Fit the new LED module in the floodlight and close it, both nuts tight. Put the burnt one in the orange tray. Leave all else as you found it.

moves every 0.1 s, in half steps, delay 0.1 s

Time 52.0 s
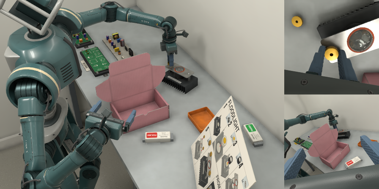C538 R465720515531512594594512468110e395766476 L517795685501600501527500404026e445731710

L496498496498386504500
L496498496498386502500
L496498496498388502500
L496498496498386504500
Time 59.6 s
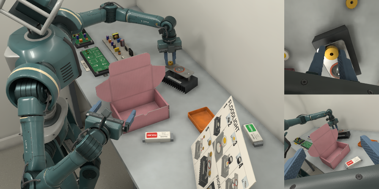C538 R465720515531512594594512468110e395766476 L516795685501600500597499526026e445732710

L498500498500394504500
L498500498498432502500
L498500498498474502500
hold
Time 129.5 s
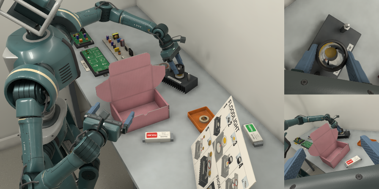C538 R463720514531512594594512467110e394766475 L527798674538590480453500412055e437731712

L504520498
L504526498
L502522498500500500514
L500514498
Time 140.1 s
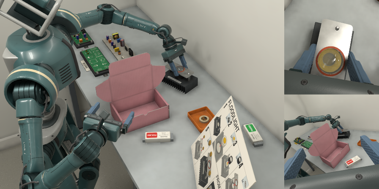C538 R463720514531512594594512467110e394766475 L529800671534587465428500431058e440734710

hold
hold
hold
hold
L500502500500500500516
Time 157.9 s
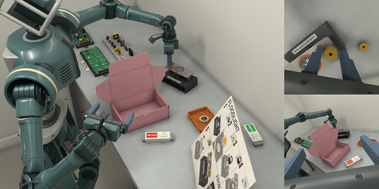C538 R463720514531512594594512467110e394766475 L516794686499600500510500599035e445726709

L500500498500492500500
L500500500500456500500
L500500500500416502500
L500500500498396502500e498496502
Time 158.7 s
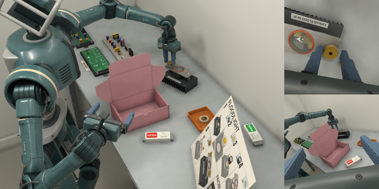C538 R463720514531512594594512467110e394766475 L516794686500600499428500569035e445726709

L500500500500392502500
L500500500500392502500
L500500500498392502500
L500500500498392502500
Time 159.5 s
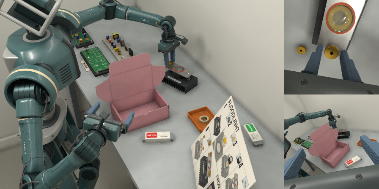C538 R463720514531512594594512467110e394766475 L516794685501600500439500421035e444727709

L500500500500394502500
L500500500500392502500
L500500500500392502500
L500502500500390502500
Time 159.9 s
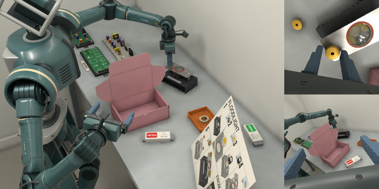C538 R463720514531512594594512467110e394766475 L516794686501600501513500401035e444727709

L500500500500392502500
L500500500498394502500
L500500500498392502500
L500500500500392502500e502496500
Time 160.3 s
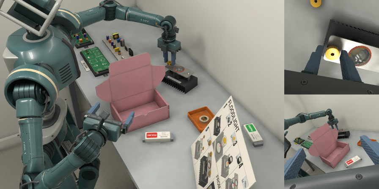C538 R463720514531512594594512467110e394766475 L516794686500600500580500440035e444728709

L500500500500392502500
L500500500500392502500
L500500500500400502500
L500500500500436502500
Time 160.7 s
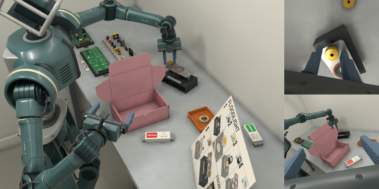C538 R463720514531512594594512467110e394766475 L516794686500600501599500514035e444728709

L500500500500476502500
L500500500500496500500
L500500500500500500465
hold
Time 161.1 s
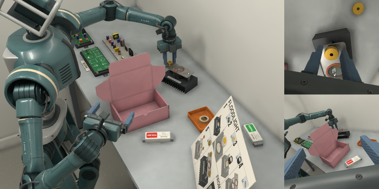C538 R463720514531512594594512467110e394766475 L516794685499600501594500533035e445729708

hold
hold
L500500500500508500500
L500500500500544498500
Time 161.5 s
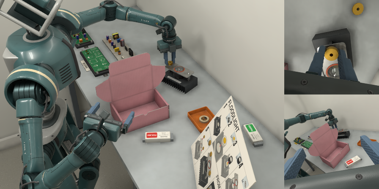C538 R463720514531512594594512467110e394766475 L516794686499600501594500533027e445729709

L500500500500584498500
L500500500500604498500
L498500498500608498500
L498500498500608498500
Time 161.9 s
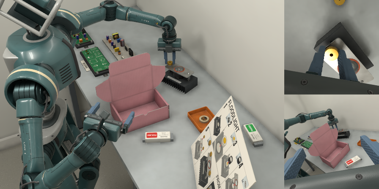C538 R463720514531512594594512467110e394766475 L516794686499600501599501483027e445729708

L498500498500608498500
L496500500500608498500e500492502
L496500500500608498500
L496500500500608498500
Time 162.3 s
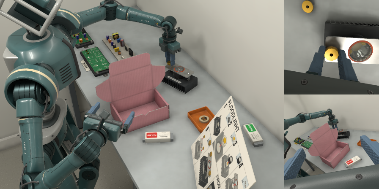C538 R463720514531512594594512467110e394766475 L516794685500600501557501418027e445728708

L496500500500608498500
L496500502500608500500
L494500503500608500500
L494500503500608500500
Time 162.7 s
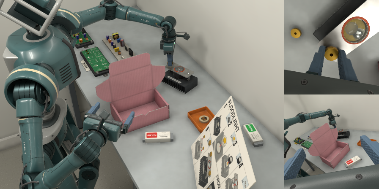C538 R463720514531512594594512467110e394766475 L516794685501600500472501404027e445728709

L496500504500608498500
L496500504500608498500
L496500504502608498500e500492502
L496500504502608498500
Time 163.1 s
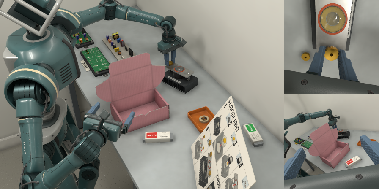C538 R463720513531512594594512467110e394766475 L516794685501600499412500452026e444728709

L496500504502608498500
L499500506502608498500
L499500506502608496500
L499500506502608496500
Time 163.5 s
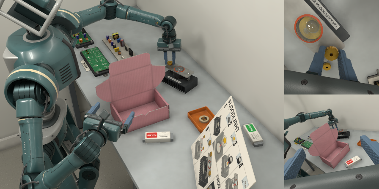C538 R463720513531512594594512467110e394766475 L516794685499600499404500529026e445727709

L498500504502608496500
L500500504500608496500
L500500504500608496500
L500500504500608496500e500490502
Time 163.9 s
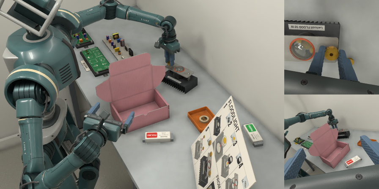C538 R463720514531512594594512467110e394766475 L515794685499600500454500589026e445727709

L500500504500600498500
L500500502500564498500
hold
hold
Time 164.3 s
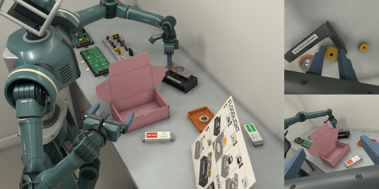C538 R463720514531512594594512467110e394766475 L515794685499600500509500600026e445726709

L500500502500500500500
hold
L502500502500500500510
L502500502500500500509
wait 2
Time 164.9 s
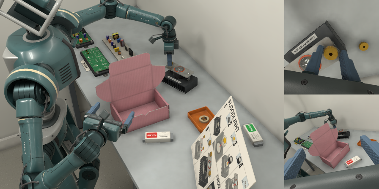C538 R463720514531512594594512467110e394766475 L516794686499600500510500599035e445726709

L500500498500492500500
L500500500500456500500
L500500500500416502500
L498500500498396502500
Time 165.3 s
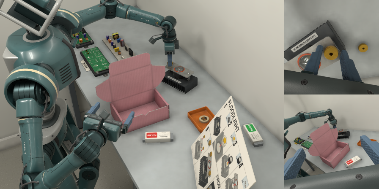C538 R463720514531512594594512467110e394766475 L516794685500600500504500600035e445726709

L500500498498392502500
L500500500500392502500
L500500500500392502500
L500500500500392502500
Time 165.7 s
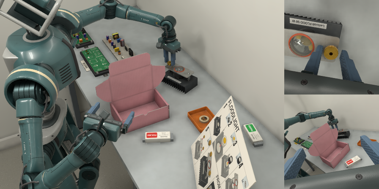C538 R463720514531512594594512467110e394766475 L516794685500600499435500576035e445726709

L500500500500392502500
L500500500500392502500
L500500500498392502500
L500500500498392502500
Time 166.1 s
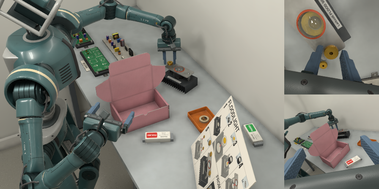C538 R463720514531512594594512467110e394766475 L516794685500600500400500498035e444727709

L500500500500392502500e502496500
L500500500500392502500
L502500500500392502500
L500500502500392502500
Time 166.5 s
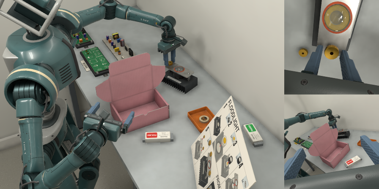C538 R463720514531512594594512467110e394766475 L516795685500600500425500434035e444727709

L500500500500392502500
L500500500500392502500
L500500500500392502500
L500500500500392502500
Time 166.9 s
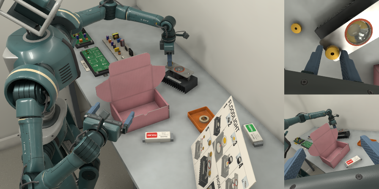C538 R463720514531512594594512467110e394766475 L516794686501600500494500400035e444728709

L500500500500392502500
L500500500500392502500
L500500500500392502500
L500500500498392502500e502496500
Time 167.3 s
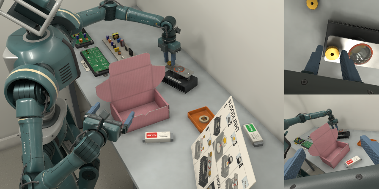C538 R463720514531512594594512467110e394766475 L516794686500600501574500433035e444729709

L500500500498392502500
L500500502500392502500
L500500500500400502500
L500500500500436502500
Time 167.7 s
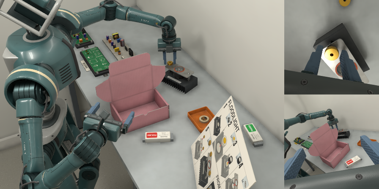C538 R463720514531512594594512467110e394766475 L516794686500600500600500505035e445728709

hold
L498500500500496500500
L498500500500500500465
L500500500500500500500
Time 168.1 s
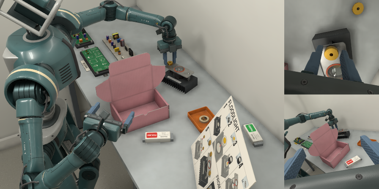C538 R463720514531512594594512467110e394766475 L516794686499600500594501533035e445729709

hold
hold
L500500498500508500500
L500500500500544500500
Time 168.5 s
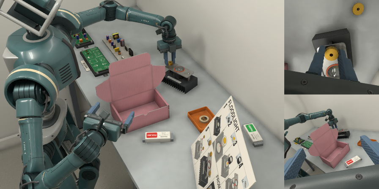C538 R463720514531512594594512467110e394766475 L516794686499600500594500533027e445729709

L500500498500584498500
L500500498500604498500
L500500498500608498500
L498500498500608498500
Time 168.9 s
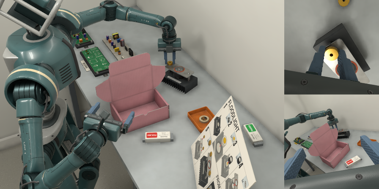C538 R463720514531513594594512467110e394766475 L516794686500600501600501493027e445729708

L498500498500610498500
L496500498498610498500
L496500500498610498500e496490504
L496500500498608498500
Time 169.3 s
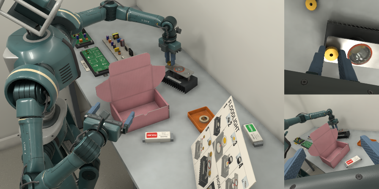C538 R463720514531512594594512467110e394766475 L516795685500600501558501418027e445729708

L496500500500608498500
L496500500500608498500
L494500503500608498500
L494500503500608500500
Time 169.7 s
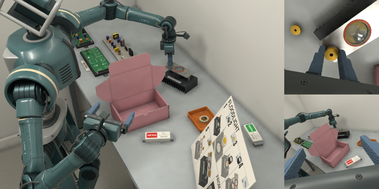C538 R463720514531512594594512467110e394766475 L516795685501600501482501402027e445727709

L496500504500608500500
L496500504502608500500
L496500504502608498500
L496500504502608498500
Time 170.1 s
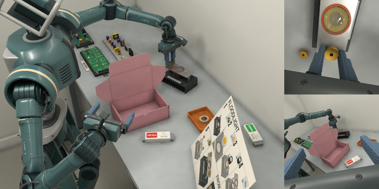C538 R463720513531512594594512467110e394766475 L516795685501600499417500444027e445727709

L497500506502608498500e500492502
L499500506502608498500
L499500506500608498500
L499500506500608496500
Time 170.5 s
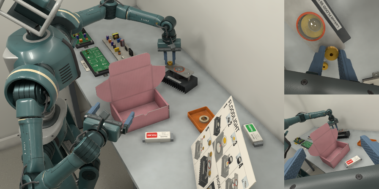C538 R463720513531512594594512467110e394766475 L516795685500600499401500510026e445727709

L501500506500608496500
L500500504502608496500
L500500504500606496500
L500500504500606496500
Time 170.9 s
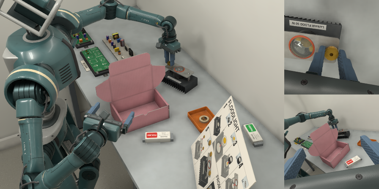C538 R463720514531512594594512467110e394766475 L515795685499600500446500584026e445727709

L500500504500600496500
L500500504500564498500
L502500502500524500500
hold
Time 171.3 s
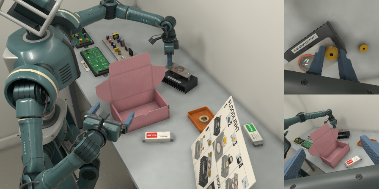C538 R463720514531512594594512467110e394766475 L515795685499600500506500600026e445727709

hold
L502500502500500500510
L502500502500500500509
hold
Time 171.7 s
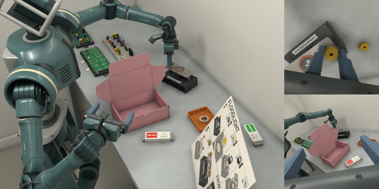C538 R463720514531512594594512467110e394766475 L516795685499600500511500599033e445727709

hold
L498500500500490500500e498492502
L500500500500454500500
L500500500500414500500
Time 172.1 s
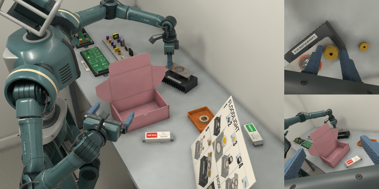C538 R463720514531512594594512467110e394766475 L516795685499600500508500600035e445726709

L500500500500394502500
L500500500498388502500
L500500500498388502500
L500500500500390502500
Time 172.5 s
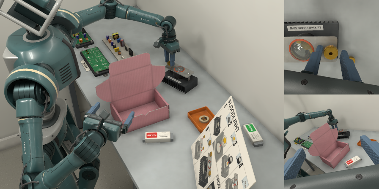C538 R463720514531512594594512467110e394766475 L516795685500600500441500581035e445726709

L500500500500388502500
L500500498500388502500
L500500500500388502500
L500500500500390502500
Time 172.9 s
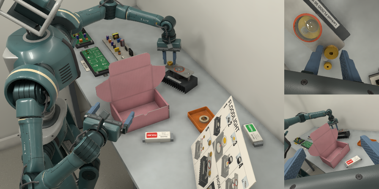C538 R463720514531512594594512467110e394766475 L516795685500600500401500513035e444727709

L500500500498388502500e502498500
L500500500498388502500
L500500502500388502500
L500500502500390502500
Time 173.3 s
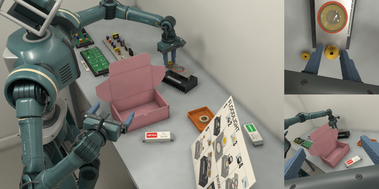C538 R463720514531512594594512467110e394766475 L516795685500600499423500436035e444727709

L500500500500390502500
L500500500500388502500
L500500500500388502500
L500500500500388502500
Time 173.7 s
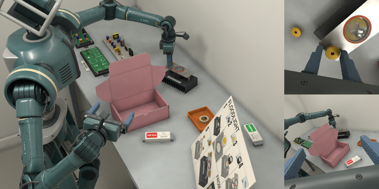C538 R463720514531512594594512467110e394766475 L516795686501600500483500401035e444728709

L500500500500388502500e502496500
L500500500500390502500
L500500500500390502500
L500502500498388502500
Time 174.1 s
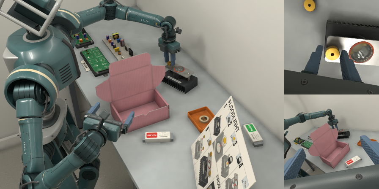C538 R463720514531512594594512467110e394766475 L516794686500600501568500427035e445728709

L500500500498388502500
L500498500500388502500
L500500500500390502500
L500502500500396502500
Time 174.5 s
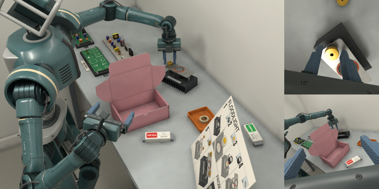C538 R463720514531512594594512467110e394766475 L516795686500600501600500500035e444729709

L500500500500434502500
L500500500500474502500
hold
L500500500500500500465
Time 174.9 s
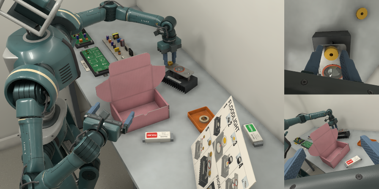C538 R463720514531512594594512467110e394766475 L516795686499600501588500547035e445729708

hold
hold
hold
L500500500500508500500
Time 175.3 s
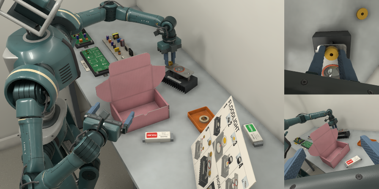C538 R463720514531512594594512467110e394766475 L516795685499600501588500548027e445729708

L500500500500544498500
L500500500500584498500
L500500500500604498500
L500500500500608498500e498490502
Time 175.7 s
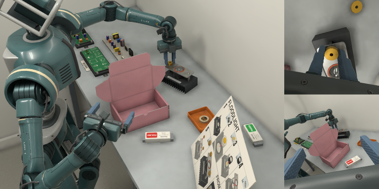C538 R463720514531512594594512467110e394766475 L516795685499600500596500528026e445729708

L498500500500608496500
L498500500500608496500
L498500500500608496500
L498500500500608498500
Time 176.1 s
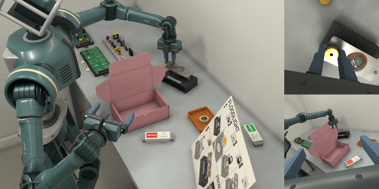C538 R463720514531512594594512467110e394766475 L516795685500600501582501443026e445728708

L498500500500608498500
L496500500500608498500
L496500502500608496500
L496500502500608498500
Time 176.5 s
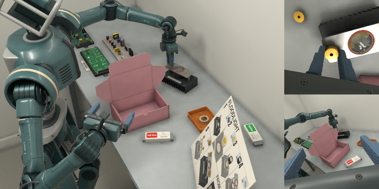C538 R463720514531512594594512467110e394766475 L516795685500600501517501401026e445728708

L496500502500608498500
L496500502500608498500e500492502
L496500502500608498500
L496500504502608498500
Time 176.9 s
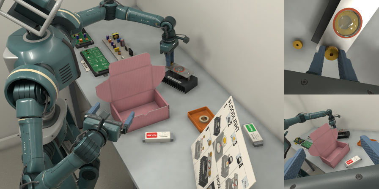C538 R463720514531512594594512467110e394766475 L516795685501600500442500419026e444727709

L496500504502608498500
L498500504502608498500
L498500504502608498500
L498500504502608498500
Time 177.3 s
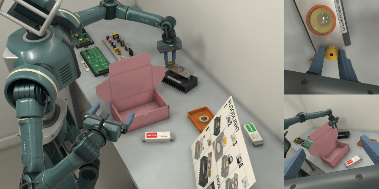C538 R463720513531512594594512467110e394766475 L516795685500600499401500484026e445727709

L498500504502608496500
L498500504502608496500
L500500504500608496500e500492502
L500500504500608496500
